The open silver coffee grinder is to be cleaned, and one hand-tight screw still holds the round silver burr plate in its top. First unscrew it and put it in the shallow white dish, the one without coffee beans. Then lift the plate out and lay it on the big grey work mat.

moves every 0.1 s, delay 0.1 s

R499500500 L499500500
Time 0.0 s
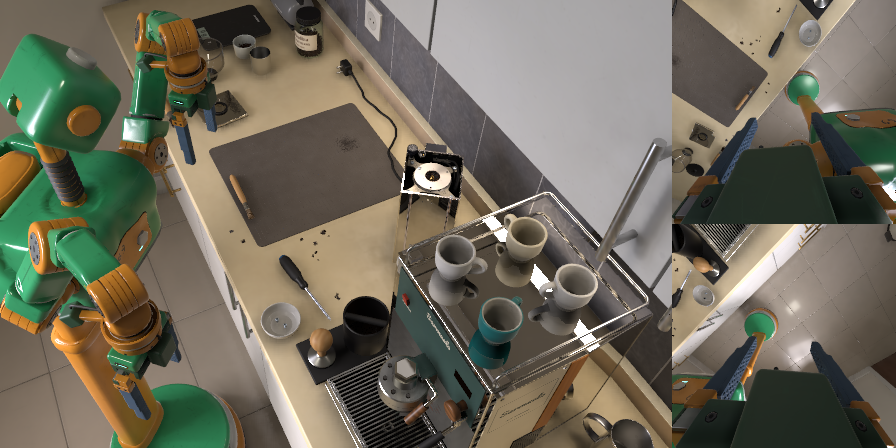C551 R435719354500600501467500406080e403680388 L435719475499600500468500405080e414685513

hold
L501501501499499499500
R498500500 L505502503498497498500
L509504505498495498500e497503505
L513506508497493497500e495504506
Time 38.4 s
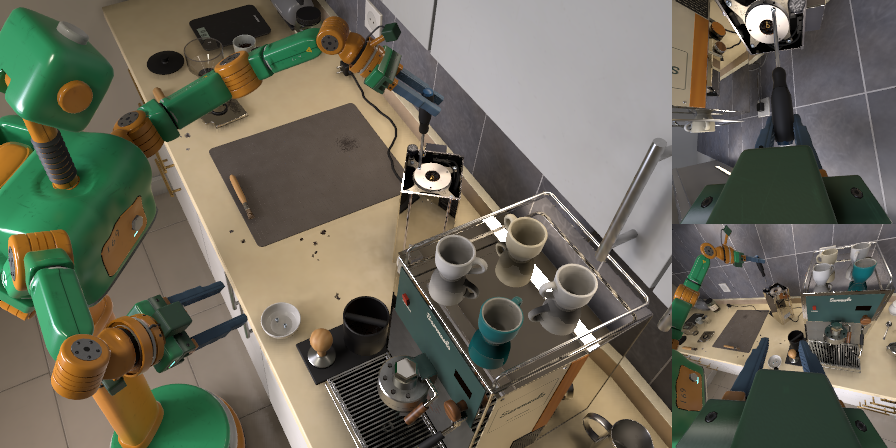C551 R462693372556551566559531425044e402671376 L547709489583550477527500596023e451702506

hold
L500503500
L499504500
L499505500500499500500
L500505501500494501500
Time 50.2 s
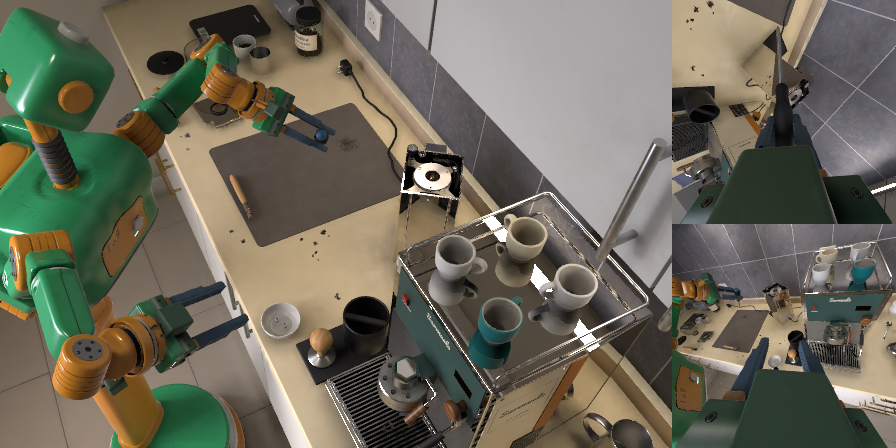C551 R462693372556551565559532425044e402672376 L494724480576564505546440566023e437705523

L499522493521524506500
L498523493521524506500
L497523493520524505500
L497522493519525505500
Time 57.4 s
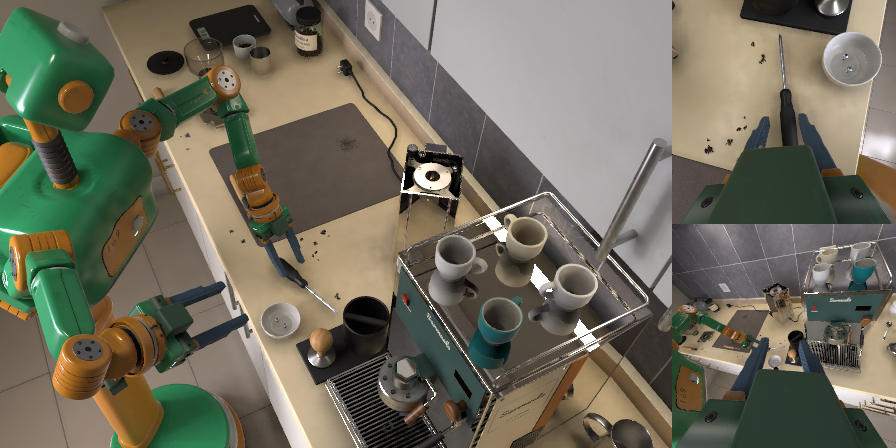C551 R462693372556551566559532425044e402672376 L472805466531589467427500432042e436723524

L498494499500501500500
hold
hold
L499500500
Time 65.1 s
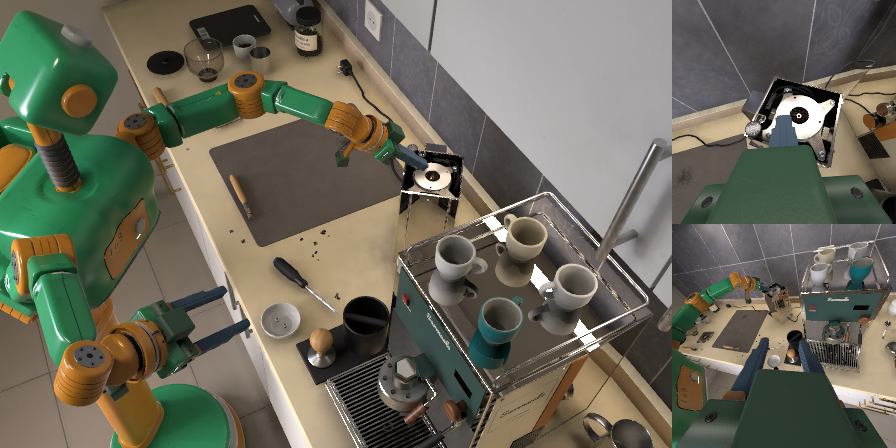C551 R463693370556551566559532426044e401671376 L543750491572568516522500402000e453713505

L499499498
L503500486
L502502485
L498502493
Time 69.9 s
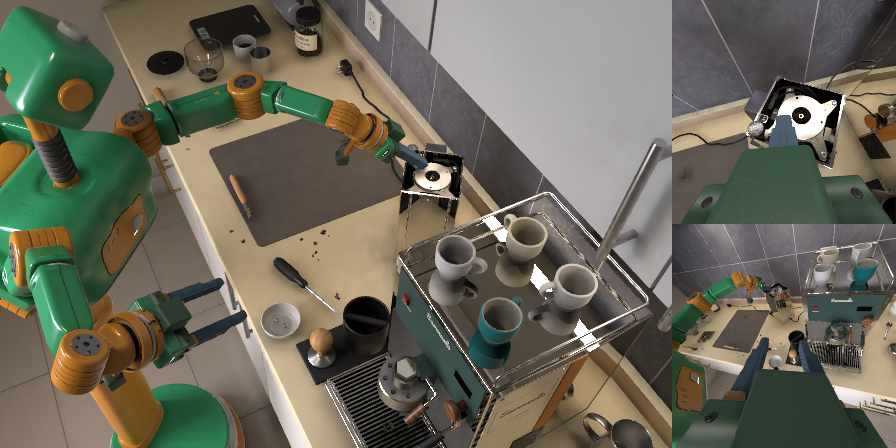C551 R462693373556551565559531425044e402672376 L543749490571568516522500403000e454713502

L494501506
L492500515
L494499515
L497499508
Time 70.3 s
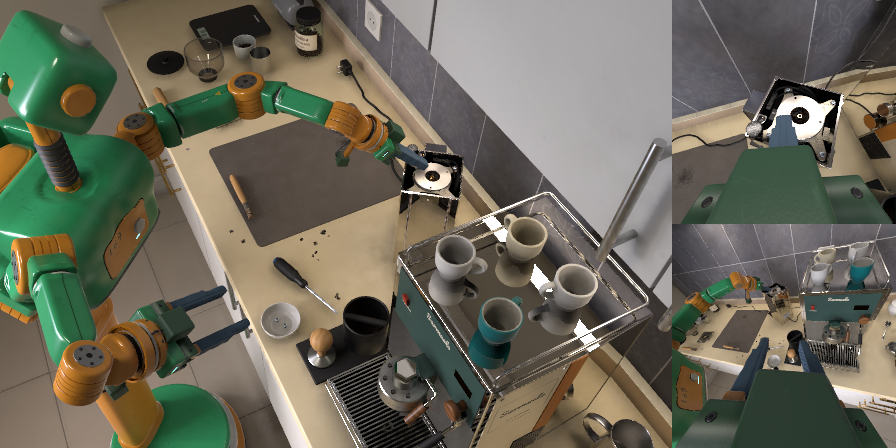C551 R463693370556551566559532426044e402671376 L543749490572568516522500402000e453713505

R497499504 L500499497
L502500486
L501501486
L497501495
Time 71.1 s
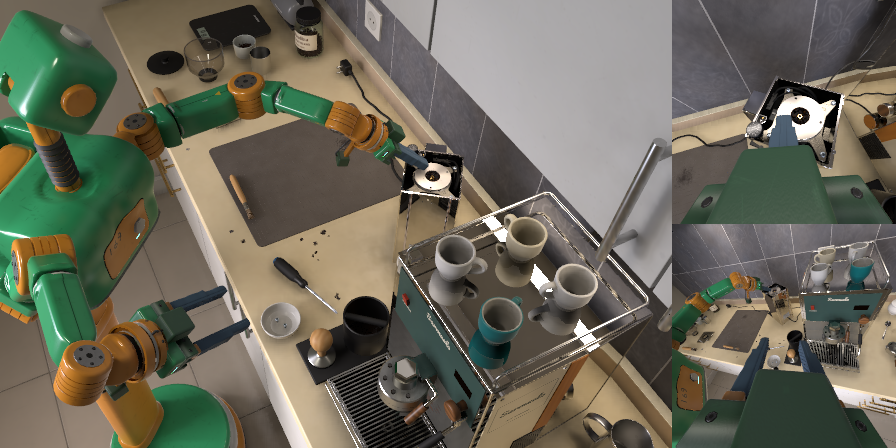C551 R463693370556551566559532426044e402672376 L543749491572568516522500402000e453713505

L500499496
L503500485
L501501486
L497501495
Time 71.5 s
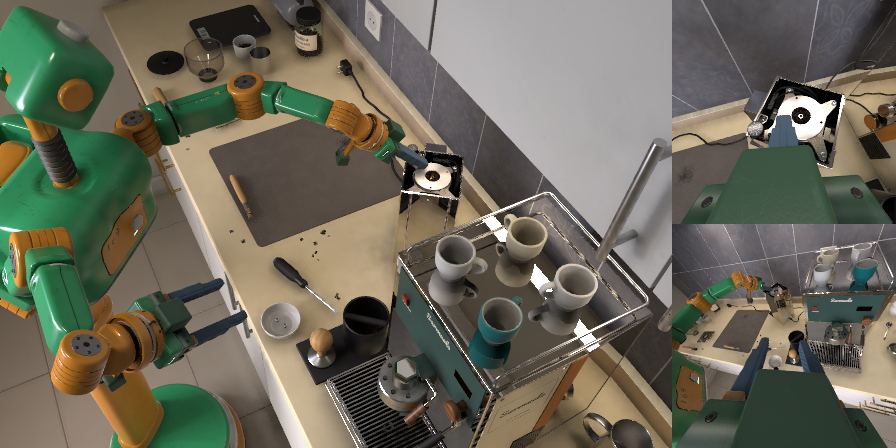C551 R462693373556551565559531425044e402672376 L544749489571568516522500403000e455713502

L494501507
R496499502 L492500515
L494499514
L497499507
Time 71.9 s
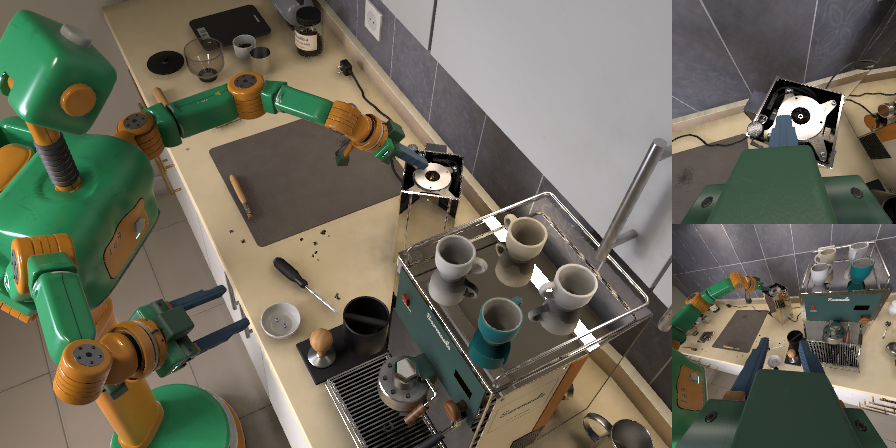C551 R462693371556551566559532426044e402671376 L543749491572568516522500402000e453713505

L500499495
L503500485
L501502487
L496501495
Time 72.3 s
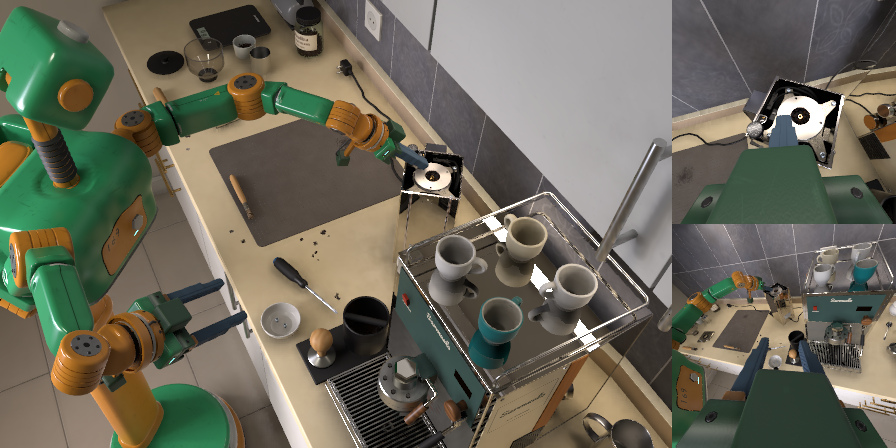C551 R462693372556551565559531425044e402672376 L544749489571568516522500403000e455713502

L493500508
L492499515
R495499502 L493499514
L497499506
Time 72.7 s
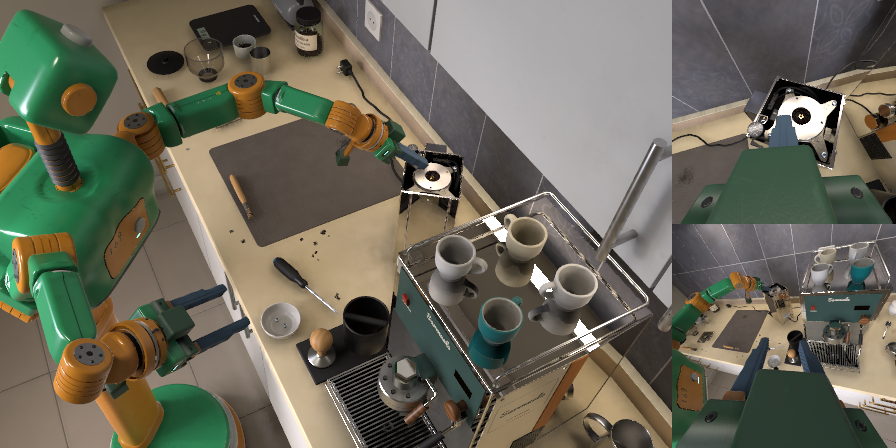C551 R462693371556551566559532426044e402671376 L543749491572568516522500402000e453713505

L501499495
L503500485
L501502487
L497501495
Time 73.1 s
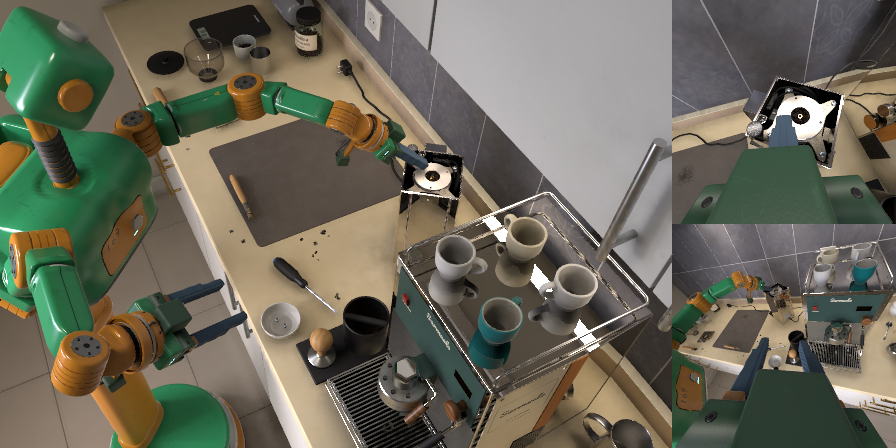C551 R462693372556551565559531425044e402672376 L544749489571568516522500403000e455713502

R498500500 L493501507
L492499515
L494499515
R495499504 L496499508
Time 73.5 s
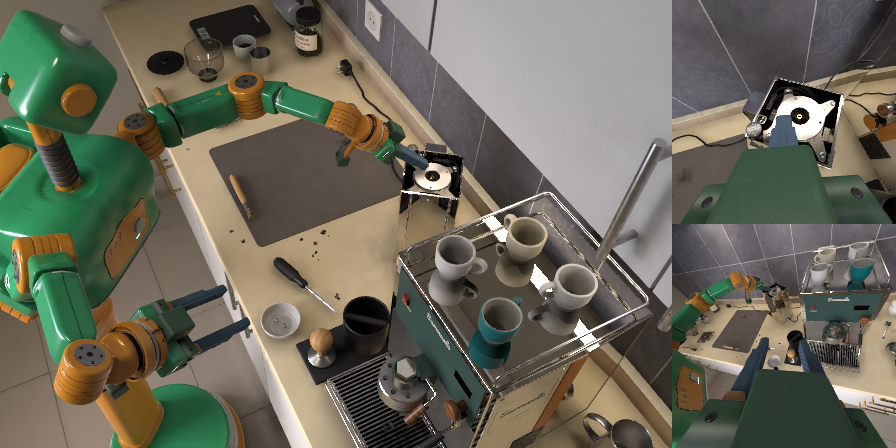C551 R463693371556551566559532425044e402671376 L543749491572568516522500402000e453713505

L499499497
R499501500 L503500486
L501501486
L497501493
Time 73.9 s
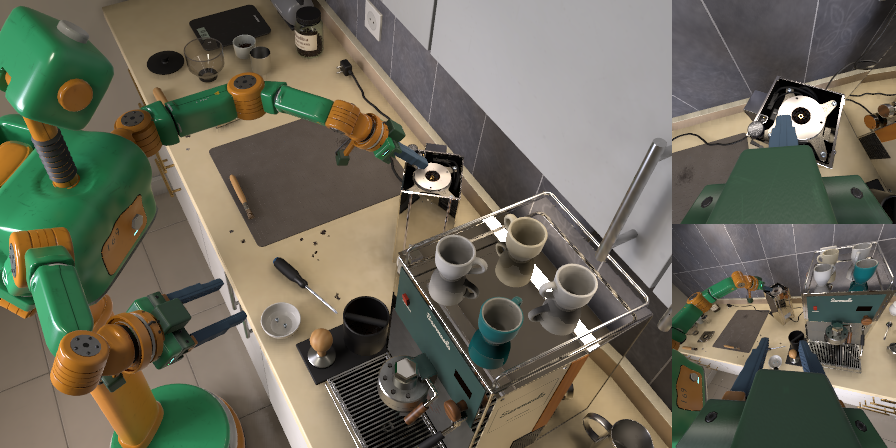C551 R462693373556551565559531425044e402672376 L544749489571568516522500403000e455713502

R498500499
hold
L496500500
hold
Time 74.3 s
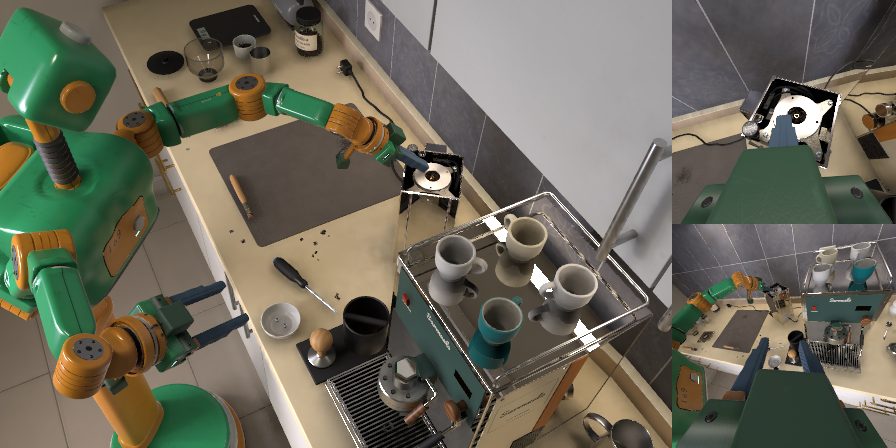C551 R462693372556551565559531425044e402672376 L544749488571568516522500402000e455713502

L496500501
L494500508
L493500515
L495500515
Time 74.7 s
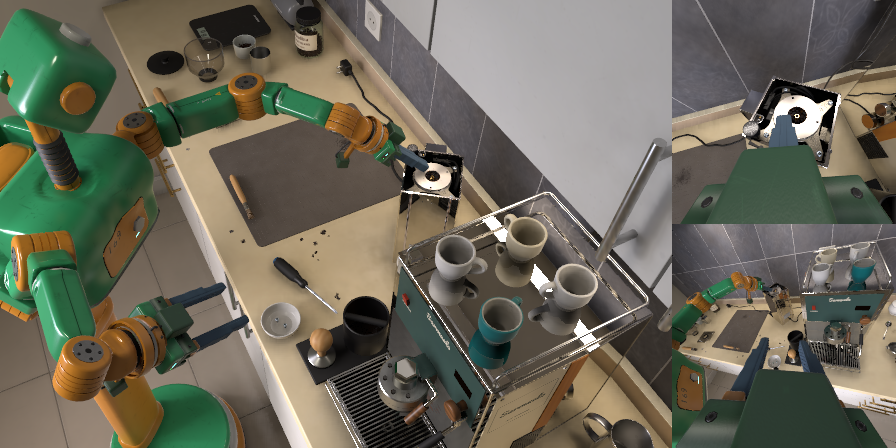C551 R462693371556551566559532425044e402671376 L544749489572568515521500402000e454713503

L497500509
L500500498
R499501500 L502500486
R501502496 L501501486
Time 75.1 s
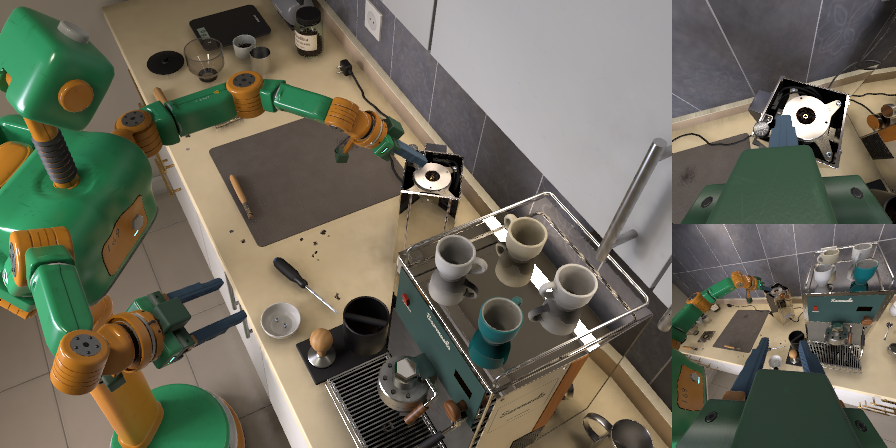C551 R461692373556551565559531425044e402671376 L543749491571568516522500403000e454713504

L497501493
L493501505
L492500515
L494499515
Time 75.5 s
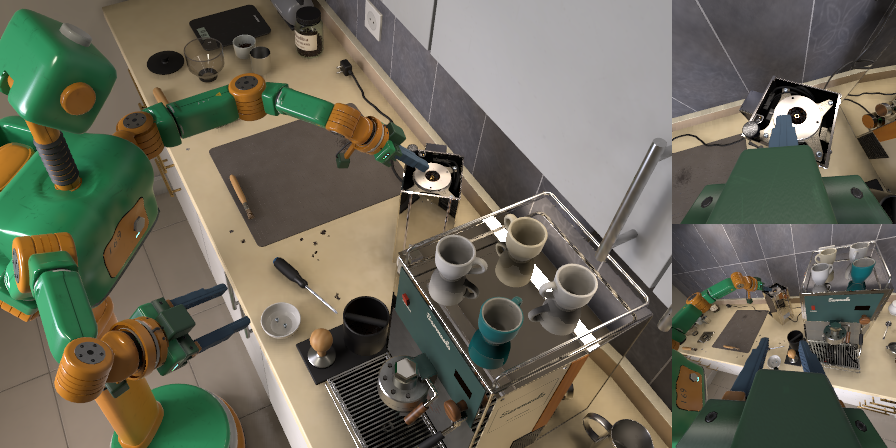C551 R463693371556551566558532425044e402672376 L544750489572568515521500402000e454713503

L496499510
R496499506 L498500499
R498500501 L502500488
L501501487
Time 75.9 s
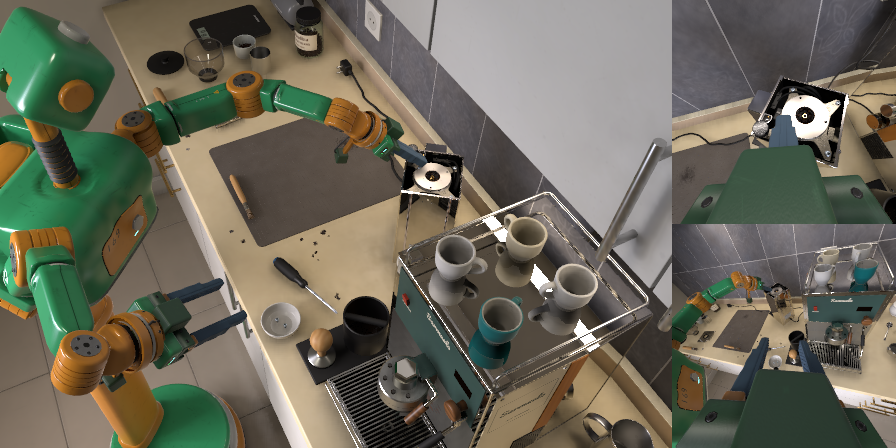C551 R461692373556551565559531425044e402671376 L543749491571568516522500403000e454713504

R501502495 L498502492
L494502504
L492500515
L494499515
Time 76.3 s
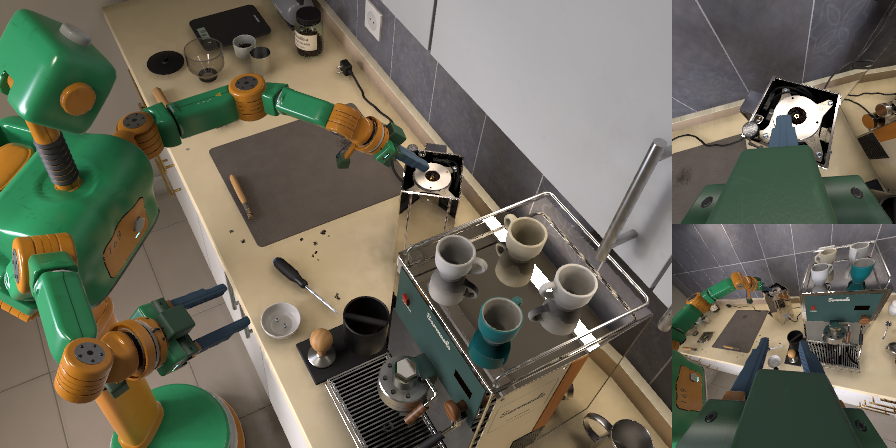C551 R463693371556551566559532425044e402672376 L544750489572568516522500402000e454713503

R494498506 L496499510
R496499506 L499499499
R499501501 L502500487
L501502486
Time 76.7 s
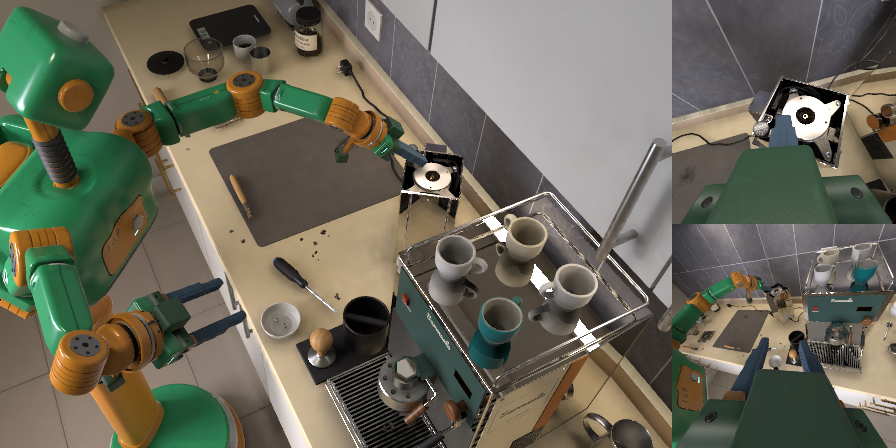C551 R461692373556551565559531425044e402671376 L543749491571568516522500403000e454713504

L497502493
L493501505
R497499501 L492500515
L494499515
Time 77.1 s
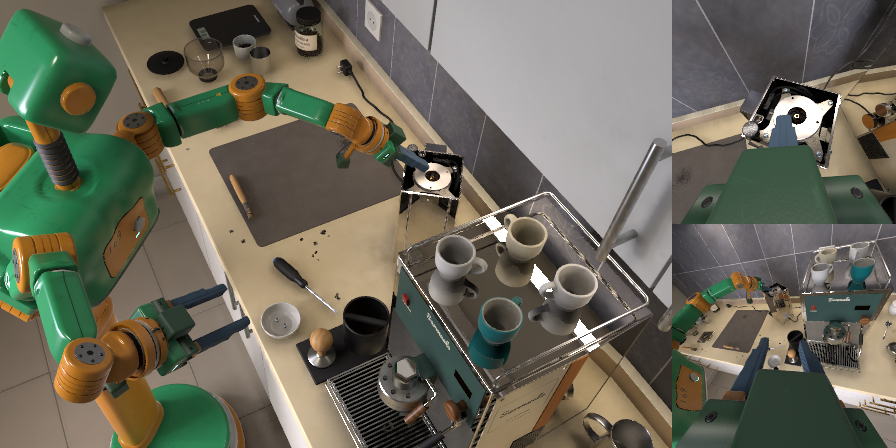C551 R463693371556551566559532425044e402672376 L544750489572568516521500402000e454713503

L496499510
R496499505 L499499499
L502500487
L501502486
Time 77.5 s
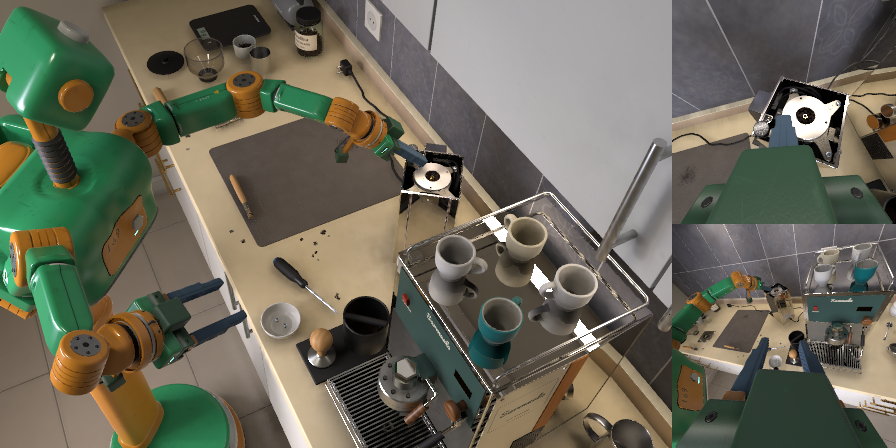C551 R461692373556551565559531425044e402671376 L543749491571568516522500403000e454713504

R501502496 L497502493
L493501505
L492500515
L494499515
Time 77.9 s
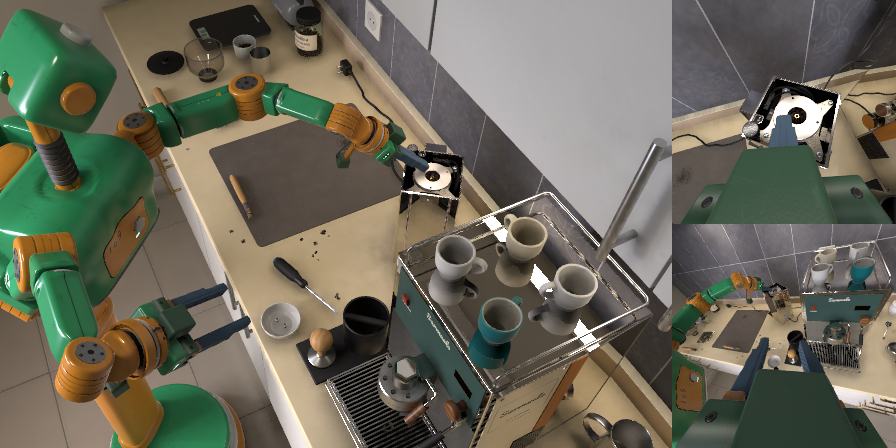C551 R463693371556551566558532425044e402672376 L544749489572568516521500402000e454713503

R494498505 L496499508
L499499496
R499501500 L502500486
L501501487
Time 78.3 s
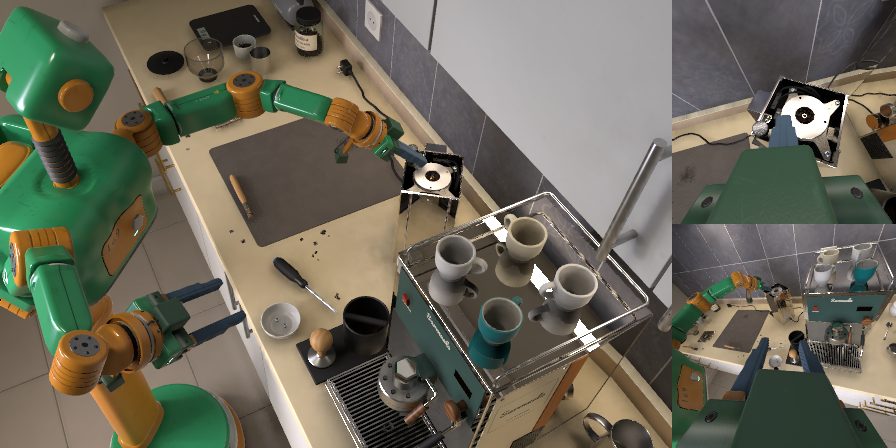C551 R461692373556551565559531425044e402671376 L543749491571568516522500403000e454713504

L497502494
L494502506
L493500515
L494500515
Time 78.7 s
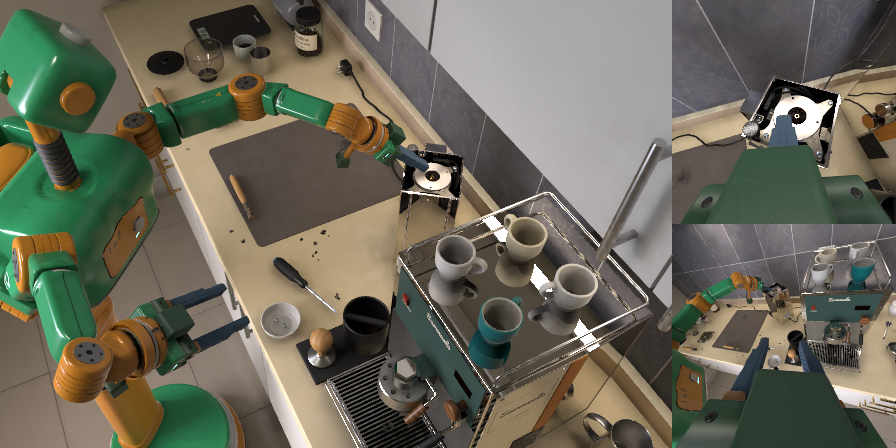C551 R462693371556551566559532425044e402672376 L544749489572568516521500402000e454713503

L496500508
R497499505 L499500498
L502500487
L501501486
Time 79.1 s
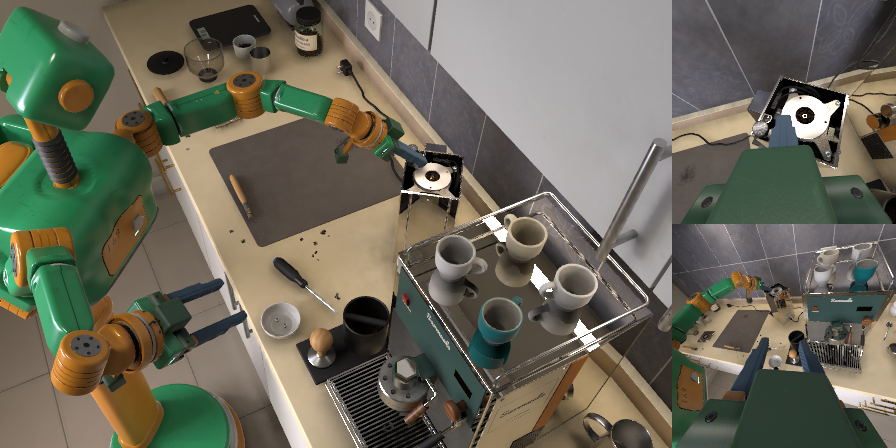C551 R462692373556551565559531425044e402671376 L543749491571568516522500403000e454713504

L497501491
hold
R497500501
hold
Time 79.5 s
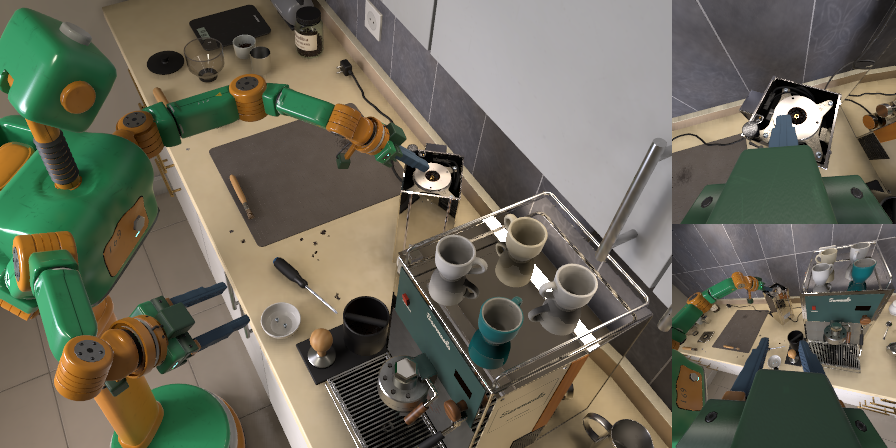C551 R462693372556551566559532425044e402672376 L544749489571568517522500403000e455713502

hold
R497500498 L494500507
L492500515
L494499515
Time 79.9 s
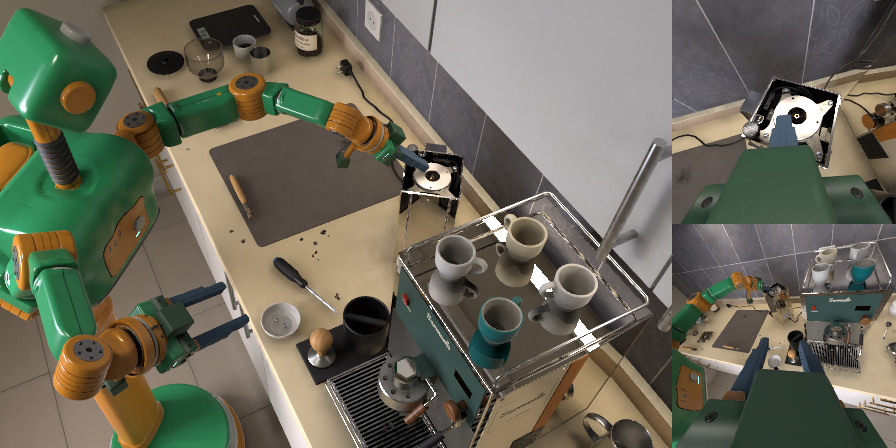C551 R462693371556551565559532425044e402672376 L544749489572568515521500402000e454713503

L496499508
L499499498
L502500486
L501502486
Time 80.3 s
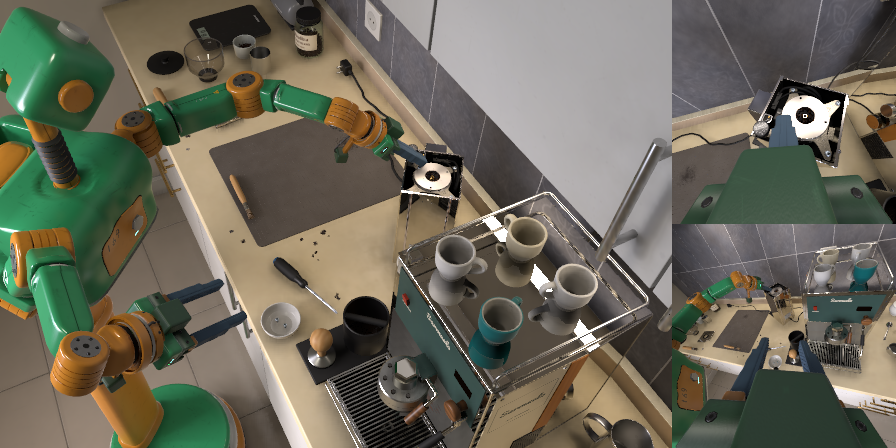C551 R461692373556551565559531425044e402672376 L543749491571568516522500403000e454713504

L497502494
R499501498 L494501505
L492500515
L494499515
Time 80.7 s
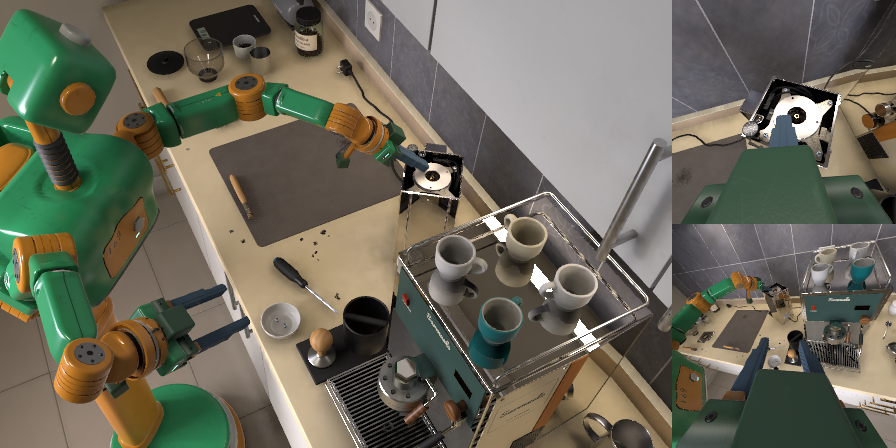C551 R463693371556551566559532425044e402672376 L544749489572568516521500402000e454713503

L496499510
R495498506 L498500499
R498500500 L502500488
L501501487
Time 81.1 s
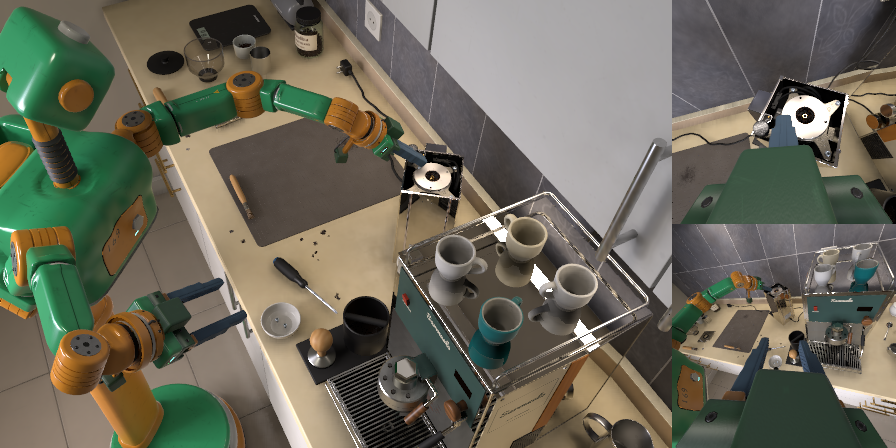C551 R461692373556551565559531425044e402671376 L543749491571568516522500403000e454713504

R501502495 L497502492
L494502504
L492501515
L494500515
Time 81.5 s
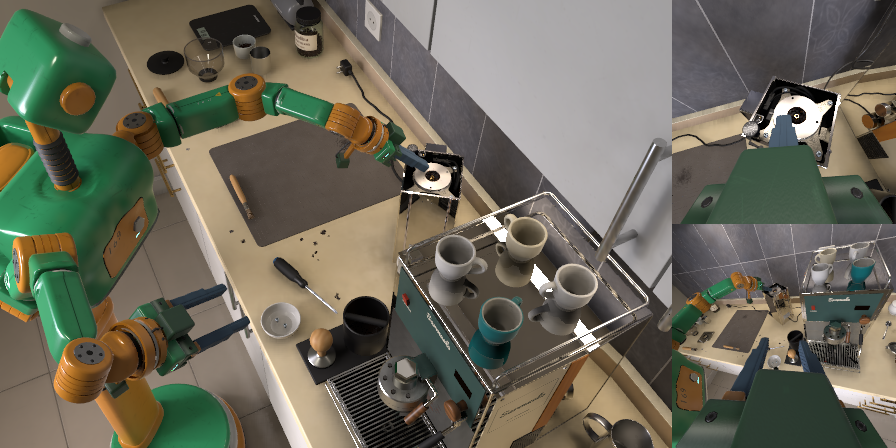C551 R463693371556551566558532425044e402672376 L544749489572568516521500402000e454713503

L496499510
R496499506 L498500500
L501500488
L501501487
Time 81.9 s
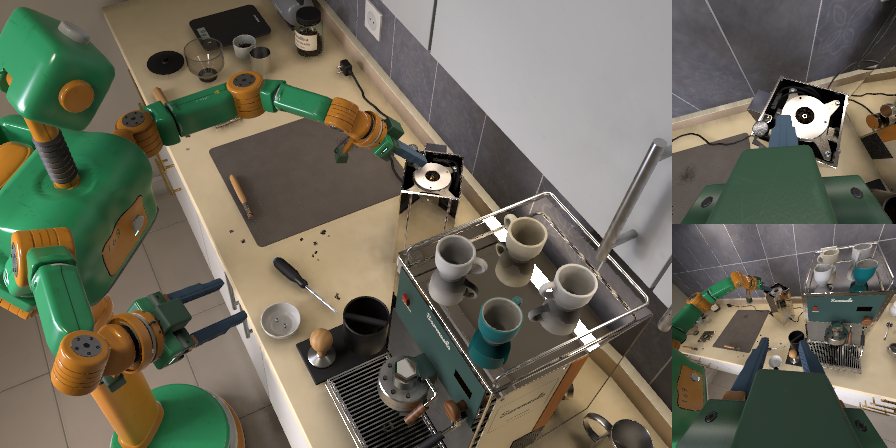C551 R461692373556551565559531425044e402671376 L543749491571568516522500403000e454713504

R501502495 L497502492
L494501504
L493501513
L494500515
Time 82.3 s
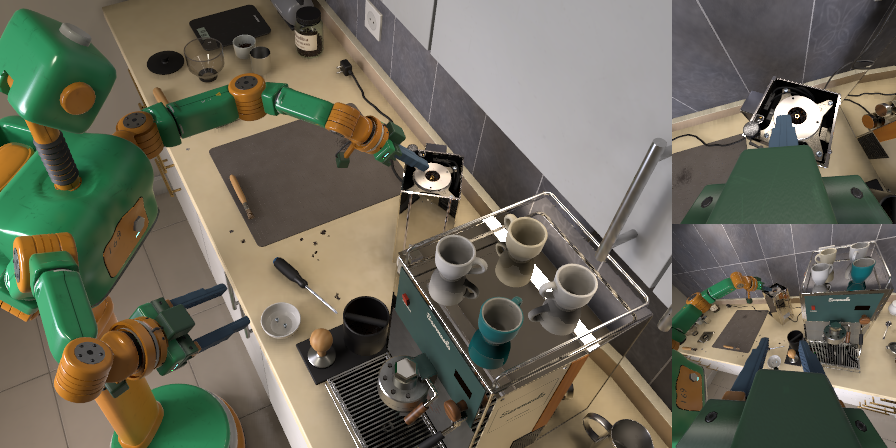C551 R463693371556551566559532425044e402672376 L544749489572568516522500402000e454713503

L496500509
R497499504 L500500496
L503500486
L500501486
